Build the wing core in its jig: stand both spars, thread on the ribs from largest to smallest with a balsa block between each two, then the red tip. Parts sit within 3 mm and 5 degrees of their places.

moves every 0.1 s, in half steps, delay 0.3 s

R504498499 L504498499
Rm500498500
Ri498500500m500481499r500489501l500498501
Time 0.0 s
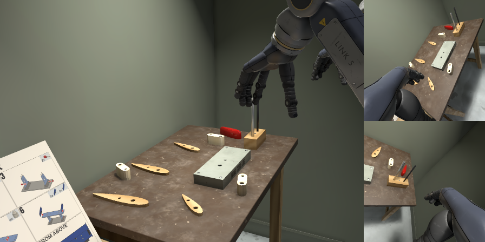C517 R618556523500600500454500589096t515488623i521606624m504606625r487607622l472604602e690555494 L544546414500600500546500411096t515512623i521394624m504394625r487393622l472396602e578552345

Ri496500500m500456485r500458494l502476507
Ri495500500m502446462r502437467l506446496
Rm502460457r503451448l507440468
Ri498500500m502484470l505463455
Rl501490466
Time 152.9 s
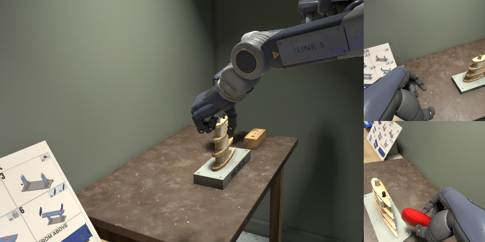C517 R534571536500595470400500500011t515526624i516562625m507544568r491540560l480539554e633523582 L518562428519590539590500456023t515480624i515427626m506457574r491460566l479461559e579501337

R480492414500540500500
R481508420500538500500
R490520441498526500500e368520456
R497526468500514500500
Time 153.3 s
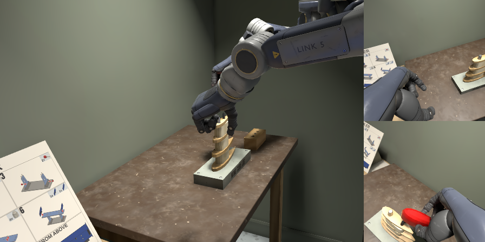C517 R530563517491595471405500530011t515526624i516562625m507544568r491540560l480539554e606529586 L518562429519590539590500456023t515480624i515427626m506457574r491460566l479461559e579500337

R502520489500506500500
hold
hold
hold
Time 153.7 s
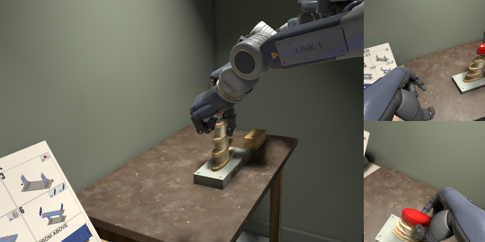C517 R526567503485595473413500549011t515526624i516562625m507544568r491540560l480539554e576535578 L517562428519590539590500456023t515480624i515427626m506457574r491460566l479461559e579500337

hold
hold
R502506500
R500514502502500500500
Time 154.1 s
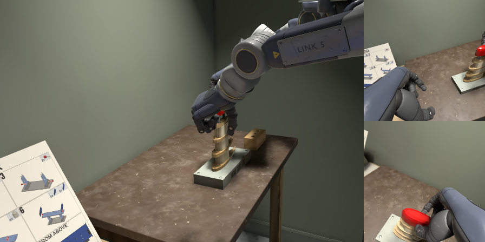C517 R526568504485595473413500549011t515526624i516562625m507544568r491540560l480539554e576535578 L518562428519590539590500456023t515480624i515427626m506457574r491460566l479461559e579500337

R500514502
R502510500
R500508500
R502508502
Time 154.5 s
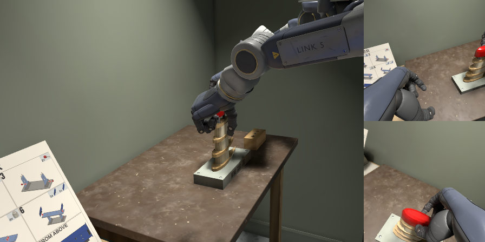C517 R526570504485595474413500549011t515526624i516562625m507544568r491540560l480539554e577536578 L518562428519590539590500456023t515480624i515427626m506457574r491460566l479461559e579500337

hold
hold
R502498500
hold
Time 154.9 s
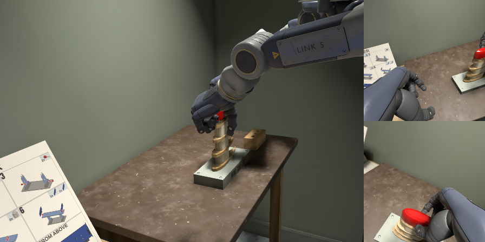C517 R526571504485595474413500549011t515526624i516562625m507544568r491540560l480539554e577536578 L518562428519590539590500456023t515480624i515427626m506457574r491460566l479461559e579500337

R502500500
R502508502500502502500
R504514501500504502500
R504514501
R502510500
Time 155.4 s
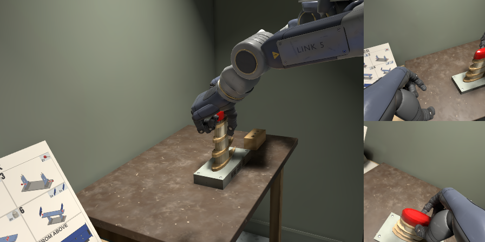C517 R526572504485595474413500549011t515526624i516562625m507544568r491540560l480539554e577536578 L518562428519590539590500456023t515480624i515427626m506457574r491460566l479461559e579500337

R502506500
hold
hold
R502500502t501509498i501491497l500499500
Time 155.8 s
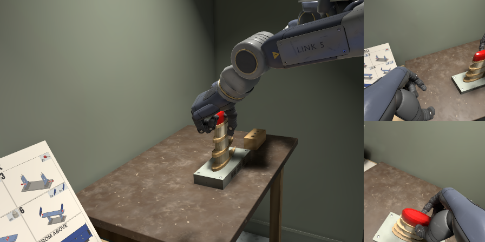C517 R526575504484595474414499551011t515526624i516562625m507544568r491540560l480539554e578538578 L518562428519590539590500456023t515480624i515427626m506457574r491460566l479461559e579500337

Rt499500500i500499500l500500501
Rt500498500i500501500l500501500
Rt500497500i500502500l500501500
Rt500497500i500504500
Rt500494500i500510500m500500502r500500502l500500501
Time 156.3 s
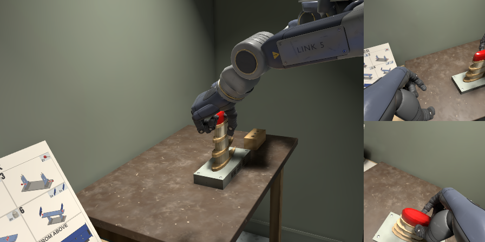C517 R526575504484595474414499551012t515526625i515563626m507544568r491540560l479538554e578538578 L518562428519590539590500456023t515480624i515427626m506457574r491460566l479461559e579500337

Rt500496500i500508500l500500502
Rt500499500m499500505r500500504
Rl500500502
R502494500t500498500i500503500m500500504l500500502e496494501
